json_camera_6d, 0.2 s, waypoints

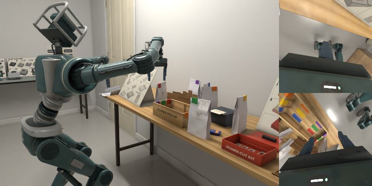R 102 -85 1219, 0 97 23, -99 3 -11, 80. L -247 -56 1639, 13 99 5, 58 -3 -81, 0. Base. Camera 435, 0 -97 -22
{"right": {"position": [0.102, -0.085, 1.219], "rotation": [0.113, 0.225, -0.968, -0.994, 0.026, -0.110], "gripper": 0.080}, "left": {"position": [-0.247, -0.056, 1.639], "rotation": [0.802, -0.137, 0.582, 0.583, -0.032, -0.812], "gripper": 0.000}, "base": [0.000, 0.000, 0.000]}

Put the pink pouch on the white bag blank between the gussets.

{"right": {"position": [0.103, -0.084, 1.219], "rotation": [0.113, 0.225, -0.968, -0.994, 0.026, -0.110], "gripper": 0.080}, "left": {"position": [-0.246, -0.055, 1.640], "rotation": [0.802, -0.135, 0.582, 0.583, -0.031, -0.812], "gripper": 0.000}, "base": [0.010, -0.035, 0.051]}
